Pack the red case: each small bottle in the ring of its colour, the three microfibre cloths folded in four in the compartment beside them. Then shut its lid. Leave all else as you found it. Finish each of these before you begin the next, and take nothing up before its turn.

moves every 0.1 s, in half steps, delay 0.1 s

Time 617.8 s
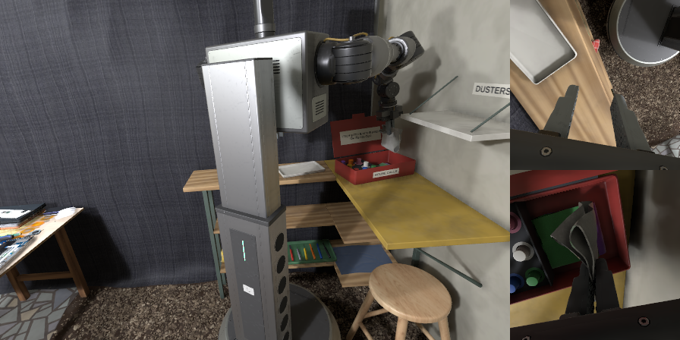C522 R661592567517598504596482521005e636498509 L523582558500600500441500419038e495485604

R520524502501500492500
R526530501501502490500
R528532503503502488500
R528532505503500488500
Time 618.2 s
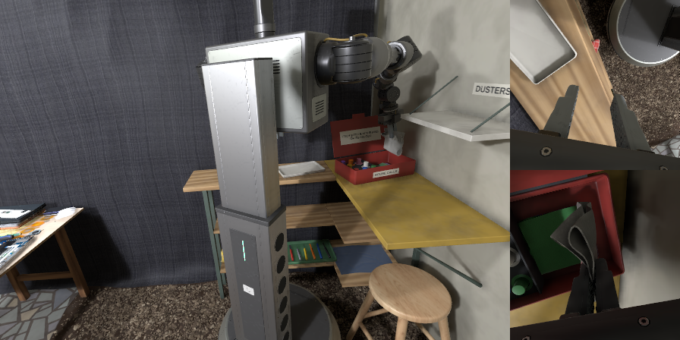C522 R666597567522597504595477521005e635502510 L523582558500600500441500419038e495485604

R526532503503500490500e500540502
R524532503503500490500e498536502
R514528500501500492500e496526502
R502522500501500492500
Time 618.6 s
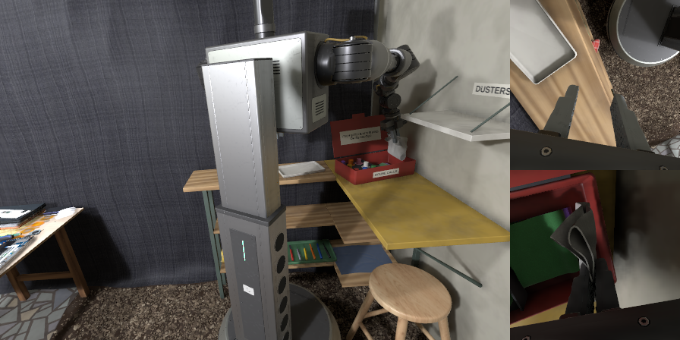C522 R671603568529596506593471520005e635509511 L523581558500600500441500419038e495485604

R488520499
R482518496
R478518495502500498500
R478518495
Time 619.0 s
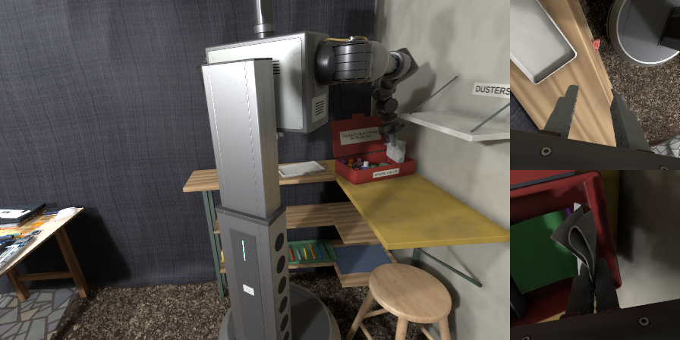C522 R669607567531595506593468520005e634512511 L523582558500600500441500419038e495485604

R478518495500500498500e503514492
R480516496e503520492
R478516495e503518492
R478518495500500498500e500508496
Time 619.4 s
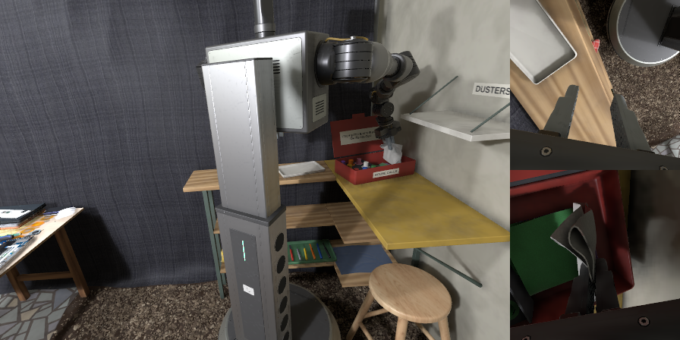C522 R664611566532594507592467520005e635514510 L523582558500600500441500419038e495485604

R478518495e498506500
R478518495
R480518496500500498500
R478520495
